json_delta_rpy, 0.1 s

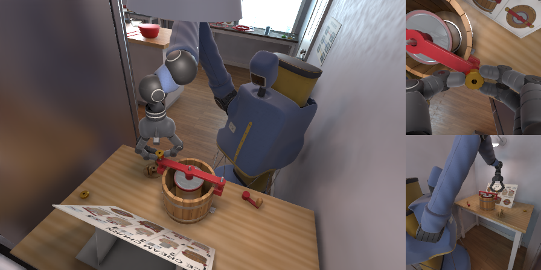R 660 119 228, -1 -1 -100, 89 -45 0, 20, tips 0 -23 158, 15 18 160, -15 21 160. Base. Camera 810 577 738, -44 -62 -65, -85 52 8

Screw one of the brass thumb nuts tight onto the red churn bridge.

{"arm": {"position": {"x": 0.4, "y": 0.0, "z": -2.6}, "grip": 0.03}}
